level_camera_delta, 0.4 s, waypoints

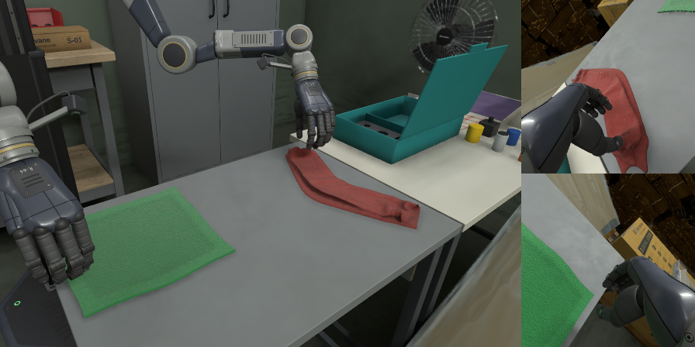R -243 350 377, -1 100 0, 77 1 -64, 30, tips 15 24 124, 21 69 125, 4 69 125, -12 70 122, -28 72 109. L 123 374 842, 0 100 0, -35 0 94, 49, tips 15 -15 125, 21 -78 125, 4 -79 126, -13 -79 121, -27 -81 109. Base. Camera 1262, 2 49 87, 100 -3 0

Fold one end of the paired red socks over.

R499500500500500500499t500500500i500500499m500500500r500500500l500500500 L499540510500500500499i500500500m500500500r500500500l499500500 B500500500
